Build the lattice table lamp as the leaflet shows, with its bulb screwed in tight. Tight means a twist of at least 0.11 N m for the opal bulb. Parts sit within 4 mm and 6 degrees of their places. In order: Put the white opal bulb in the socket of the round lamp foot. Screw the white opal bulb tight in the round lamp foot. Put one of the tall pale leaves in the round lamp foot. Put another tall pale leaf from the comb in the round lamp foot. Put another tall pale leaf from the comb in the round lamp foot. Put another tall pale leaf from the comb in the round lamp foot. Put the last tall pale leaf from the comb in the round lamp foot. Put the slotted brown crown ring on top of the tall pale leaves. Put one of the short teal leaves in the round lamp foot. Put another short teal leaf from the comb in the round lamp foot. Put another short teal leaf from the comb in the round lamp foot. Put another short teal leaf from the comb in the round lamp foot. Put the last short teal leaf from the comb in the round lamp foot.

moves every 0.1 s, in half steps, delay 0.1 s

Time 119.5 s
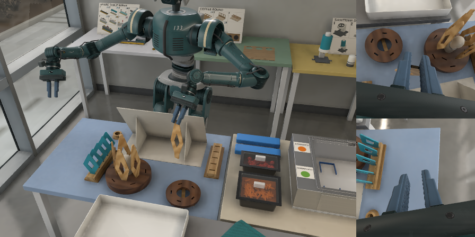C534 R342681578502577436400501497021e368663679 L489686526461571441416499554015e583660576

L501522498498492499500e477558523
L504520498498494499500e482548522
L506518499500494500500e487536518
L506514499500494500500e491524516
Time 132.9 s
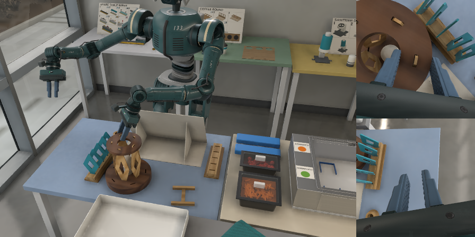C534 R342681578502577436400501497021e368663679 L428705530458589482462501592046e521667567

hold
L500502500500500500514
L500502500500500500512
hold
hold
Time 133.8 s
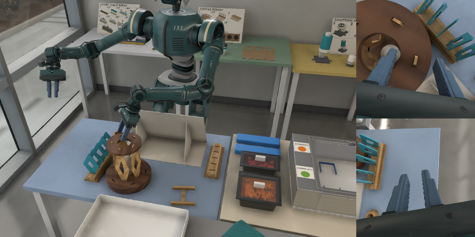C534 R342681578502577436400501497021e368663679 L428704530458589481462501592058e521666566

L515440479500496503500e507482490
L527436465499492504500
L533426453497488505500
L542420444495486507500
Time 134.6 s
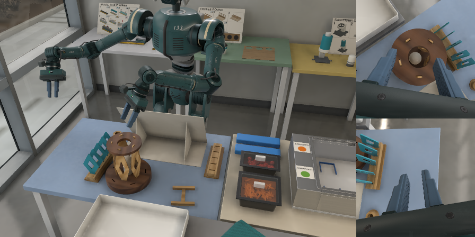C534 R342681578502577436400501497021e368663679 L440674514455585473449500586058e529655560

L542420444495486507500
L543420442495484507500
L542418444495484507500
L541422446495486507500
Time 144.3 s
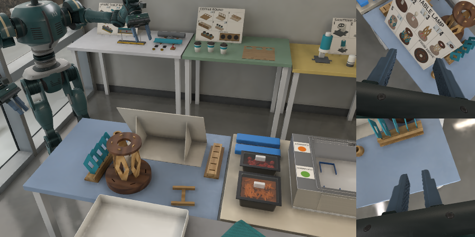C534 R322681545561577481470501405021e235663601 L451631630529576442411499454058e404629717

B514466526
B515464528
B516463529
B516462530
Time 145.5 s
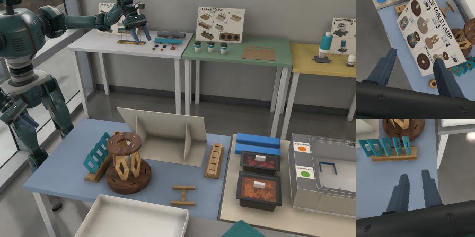C534 R348681512564577497495501400021e249663546 L451631626543576451426499433058e385629700

B510477518
B508481515
B506485511
B504489508
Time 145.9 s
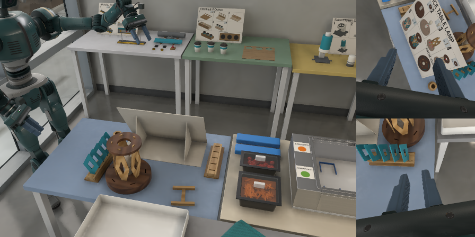C534 R355682506564577501500501400021e255663534 L452631625545576454430499429058e382629696

B503493505
hold
hold
hold
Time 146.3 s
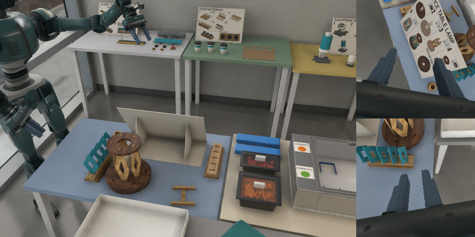C534 R357682504564577502502501400021e256663531 L452631625546576455431499428058e381629694

hold
hold
hold
hold
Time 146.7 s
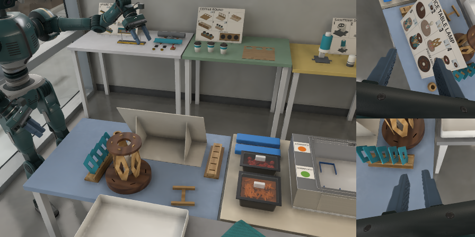C534 R357681504564577502502501400021e256663531 L452631625546576455431499428058e381629694

R509518511500504497500
R519538521499508494500
R530558534497512490500
R535566537495516489503
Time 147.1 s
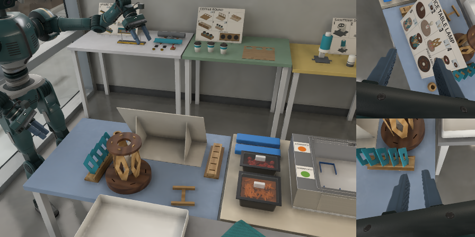C534 R360687507566575499498500400021e256665532 L452631625546576455431499428058e381629694

R537570541496516488500
R538570539496516488500
R537574541496516488500
R537574541496516488500
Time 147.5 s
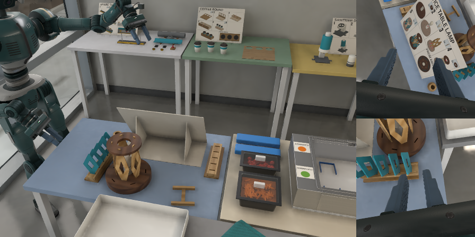C534 R368702516571569488486498401024e256675537 L452631625546576455431499428058e381629694

R535572537496514488500
R531564532495512489500
R525552520496508492500
R521540512498504496500
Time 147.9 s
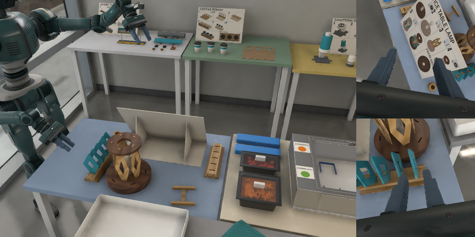C534 R375716523575563480476497403024e259685546 L452631625546576455431499428058e381629694

R511522505498502499500
R503508502
hold
hold
R513524495501502498500
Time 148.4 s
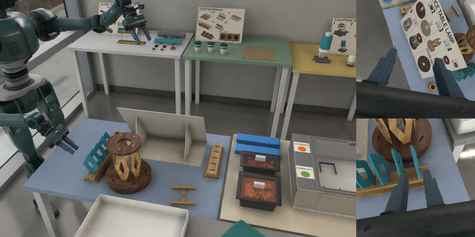C534 R377721524576561478475496403024e262687550 L452631625546576455431499428058e381629694

R527548490501502498497
R538564488
R539564486
R531554490
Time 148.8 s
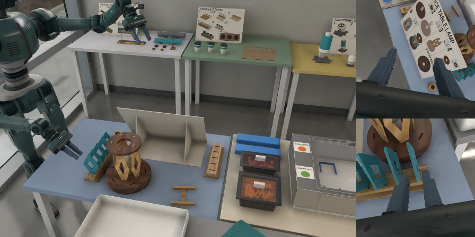C534 R383729522576561478474497403021e268688552 L452631625546576455431499428058e381629694

R523538492
R511520495
R503506500
hold
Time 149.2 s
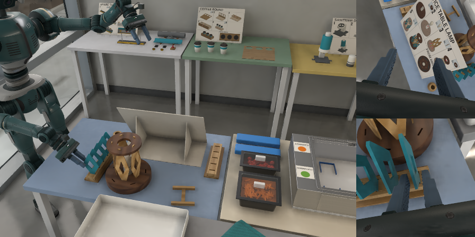C534 R388738521576561478474497403021e276687555 L452631625546576455431499428058e381629694

R500500500500500500479
hold
hold
hold
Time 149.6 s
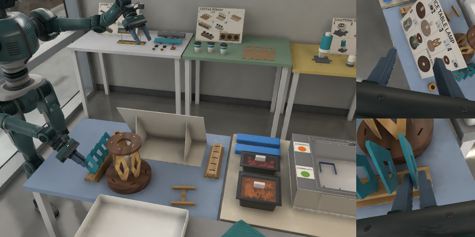C534 R388738521576561478474497403007e276687555 L452631625546576455431499428058e381629694

hold
hold
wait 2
R500478500
R498456499
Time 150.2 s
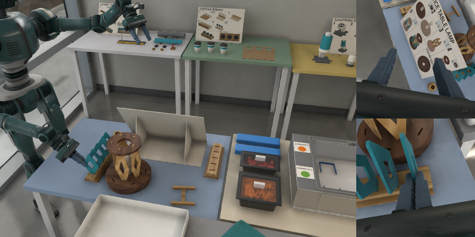C534 R388738521576561478474497403003e276687555 L452631625546576455431499428058e381629694

R495450494
R485458487500498500500
R468462473500494500500
R454460458501490498500
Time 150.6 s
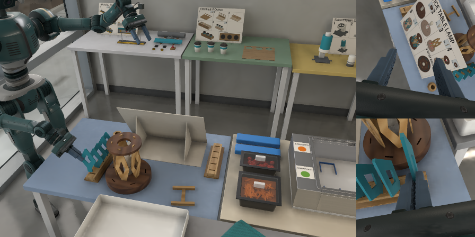C534 R385728519576561478475497403003e272686552 L452631625546576455431499428058e381629694

R443458445501488498500
R438458442501488498500
R435458439498488499500
R435458437498488499500
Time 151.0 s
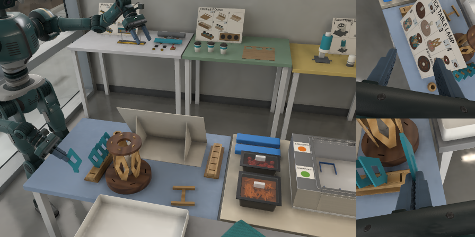C534 R373719507578560485483497401003e261680542 L452631625546576455431499428058e381629694

R436460435500488500500
R435464432502488501500
R435470432502488501500
R435474432500488500500
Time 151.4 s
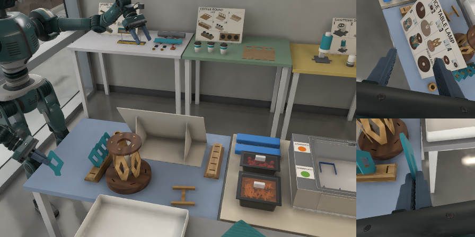C534 R360711495579561491491497400003e251672535 L452631625546576455431499428058e381629694

R438480432500490500500
R443484438499490502500
R453486449499492502500
R467486464500494500500
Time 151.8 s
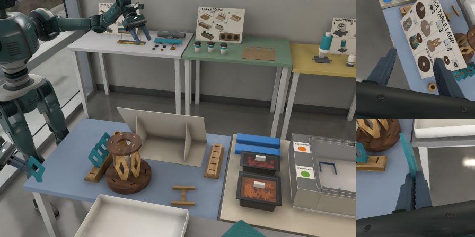C534 R347707480579561497499497400003e248668533 L452631625546576455431499428058e381629694

R484492481
R495498494
hold
hold
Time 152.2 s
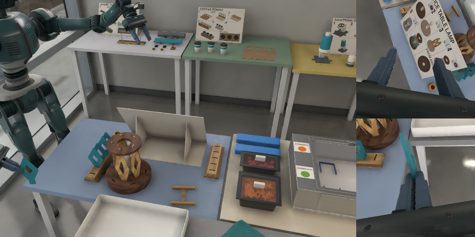C534 R342705476579561499502497400003e248666532 L452631625546576455431499428058e381629694

R500500500
B501498503
B502494508
B504488514
B506483520
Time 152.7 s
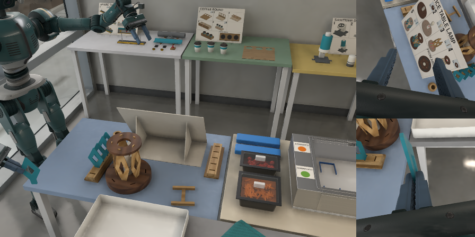C534 R344705476579561500502497400003e249666531 L452631626547576455432499427058e380629694

B508479526
B510475531
B512472535
B513470538
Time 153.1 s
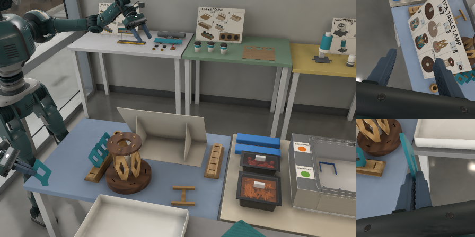C534 R358705472579561507511497401003e258666521 L453631632550576459438499421058e376629694

B513467541
B514465544
B515464545
B515463546
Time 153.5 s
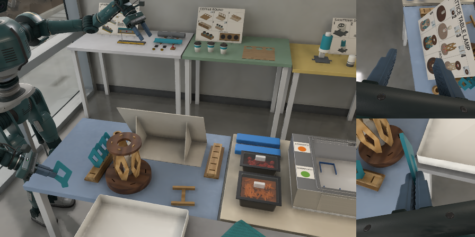C534 R379705470578561517524497403003e273666506 L453631640555576466449499414058e369629692

B515463546
B515463546
B515464545
B514466542
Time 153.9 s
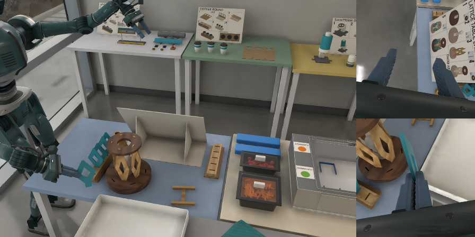C534 R403705470574561527537497407003e292666491 L452631649559576474461499408058e362629689

B513469539
B512471536
B510474532
B508478528
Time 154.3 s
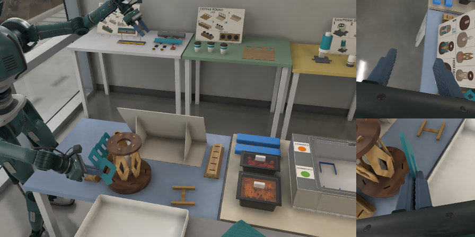C534 R422705473571561536547497412003e311666481 L451631656562576481472499404058e357629685

B506483522
B505487516
B503492510
B502496505
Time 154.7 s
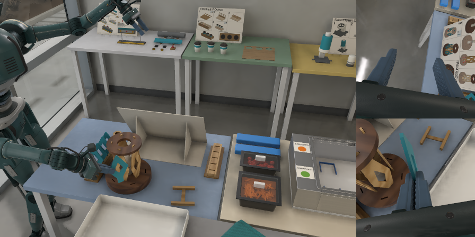C534 R432705475569561540552497415003e321666476 L450631660563576484477499403058e353629683

hold
hold
hold
hold
R505522518500504500500
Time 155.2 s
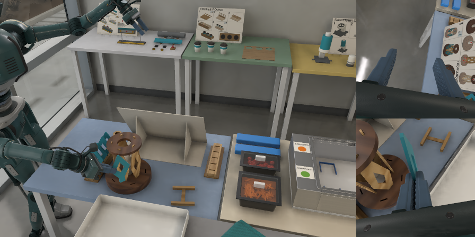C534 R432705476568561540553497415003e323666475 L450631660563576485478499402058e353629683

R510548539502508501500
R514570556502512501500
R516578560502514501500
R515574562502514501500
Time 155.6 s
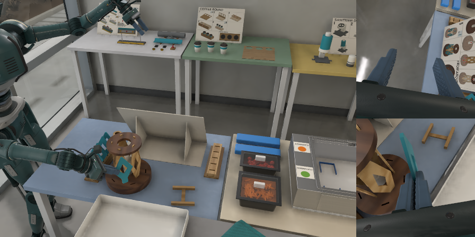C534 R434714483570561537548498412003e323670478 L450631660563576485478499402058e353629683

R513566561502514501500
R510550556502510501500
R505534545502508501500
R502516526
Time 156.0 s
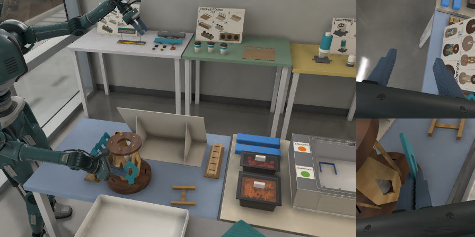C534 R437727494572561532540499409003e324677484 L450631660563576485478499402058e353629683

hold
hold
hold
R501504498
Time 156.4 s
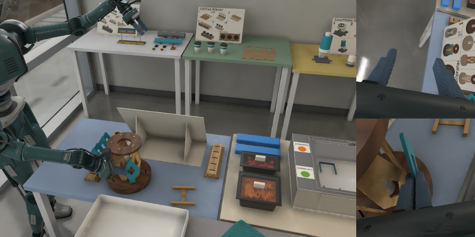C534 R437730499573561530538500408003e324678485 L450631660563576485478499402058e353629683

R501508498
R500510500
R500510500
R500512500
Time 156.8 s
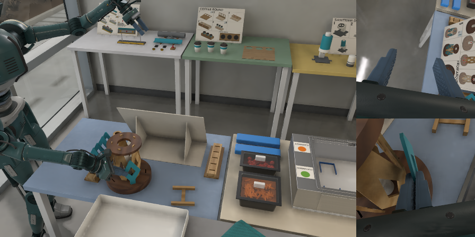C534 R437731499573561530538500408003e325678486 L450631660563576485478499402058e353629683

R500512500
R500512500
R500512500
R500512500
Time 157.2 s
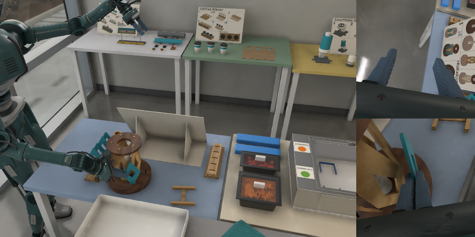C534 R437734499573561530538500408003e325679487 L450631660563576485478499402058e353629683

R500510500
R500512500
R500512500
R500512500
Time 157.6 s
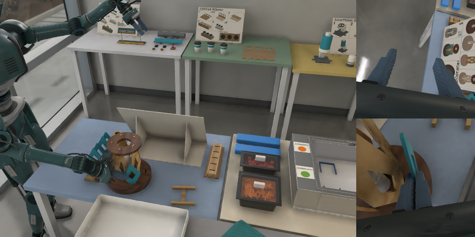C534 R437736499573561530538500408003e326680489 L450631660563576485478499402058e353629683

R500508500
hold
hold
R500506500500500500515
R500506500500500500511
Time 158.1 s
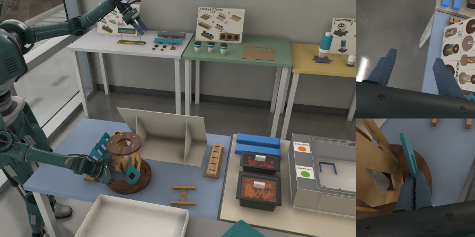C534 R437737499573561530538500408003e326681489 L449631660563576485478499402058e353629683

hold
hold
R497494498
R483482490
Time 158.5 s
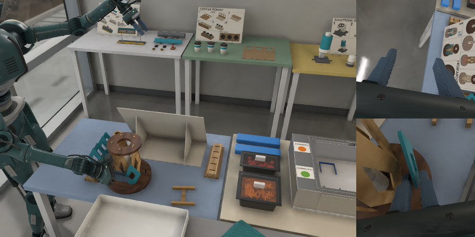C534 R437738499573561530538500408014e326681490 L450631660563576485478499402058e353629683

R466472486
R458470490500494503500
R457472499500490503500
R460476511499482504500
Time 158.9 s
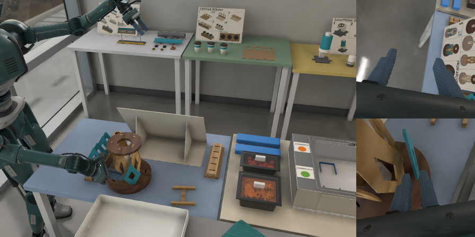C534 R433734497573561530538500408014e319679483 L450631660563576485478499402058e353629683

R458482522498476506505
R458484529495470507500
R454484531494468508537
R453486533494466508500
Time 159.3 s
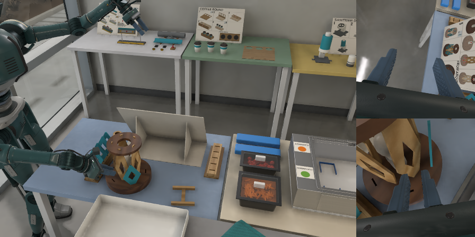C534 R422729500564565541554500416019e314675477 L450631660563576485478499402058e353629683

R454486531494466508540
R454486531494466508540
R455484532495466507540
R454486531494466505540
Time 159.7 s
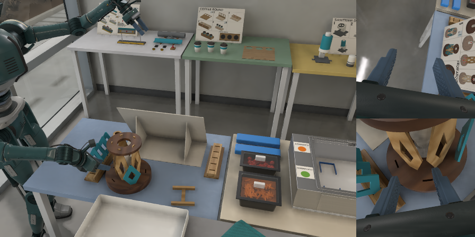C534 R412726507549570552573500431055e312671473 L450631660563576485478499402058e353629683

R454486531493466507534
R455486529491466506500
R455486529492466504500
R458490529492468504500
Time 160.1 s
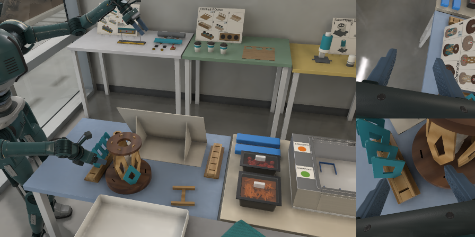C534 R403722514532575558588500452091e312668471 L450631660563576485478499402058e353629683

R462492527492470504500
R470500525495478504500
R481506521496484502500
R491504513
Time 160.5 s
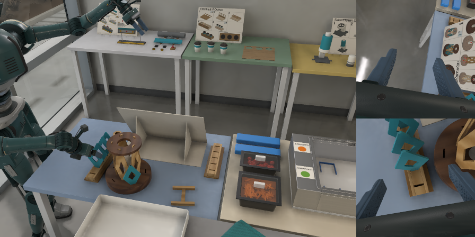C534 R394721519517579559596501471098e312667471 L450631660563576485478499402058e353629683

hold
hold
R502504501
R505526513
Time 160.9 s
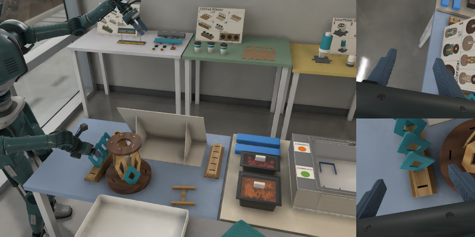C534 R393722521515580558597500475098e313667471 L450631660563576485478499402058e353629683

R509548529503500500496
R511564540
R512570542501500498495
R509560536
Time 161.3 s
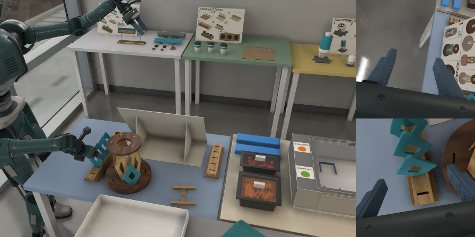C534 R395730526515579560597501475094e315672475 L450631660563576485478499402058e353629683

R507538525
R502520514
hold
hold
